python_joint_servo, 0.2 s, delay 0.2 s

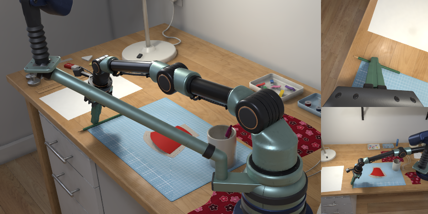R joints -52 87 18 53 171, 424 541 740, 24 30 -92, 87 -49 6, 0. Camera -932 16 1578, 85 20 -49, 18 -98 -8
arm.servo_j([-0.907, 1.513, 0.310, 0.922, 2.979])
arm.gripper.move(0.000)

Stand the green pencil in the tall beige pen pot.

arm.servo_j([-0.910, 1.494, 0.331, 1.005, 2.977])
